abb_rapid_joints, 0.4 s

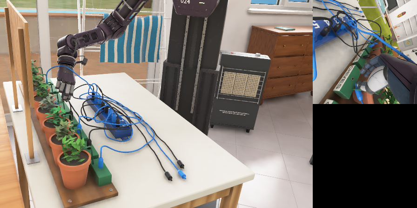R joints -13 35 16 88 -116 54 107, 388 -391 83, 20 -22 -95, 73 68 0, 18, tips 13 24 104, 19 54 105, 5 54 105, -8 34 55, -18 33 50. Torso joints 817. Base. Camera 1297 171 536, -89 -21 -40, -27 96 9
MoveAbsJ [-12.5,34.9,16.2,88.5,-115.8,54.5,107.3], vmax, fine, tool0;
g_MoveTo 17.8;
Set_thumb [12.7,24.1,104.0];
Set_index [19.5,54.4,104.8];
Set_middle [5.5,54.5,104.8];
Set_ring [-8.4,33.9,55.5];
Set_little [-17.6,32.9,49.7];
Set_torso [817.4];
Set_base [0.0,0.0,0.0];

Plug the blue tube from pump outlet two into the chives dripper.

MoveAbsJ [-13.0,35.3,16.7,89.4,-115.7,54.9,107.9], vmax, fine, tool0;
Set_thumb [12.8,23.9,104.1];
Set_index [19.5,54.5,104.8];
Set_ring [-8.4,33.9,55.0];
Set_little [-17.3,32.9,49.7];
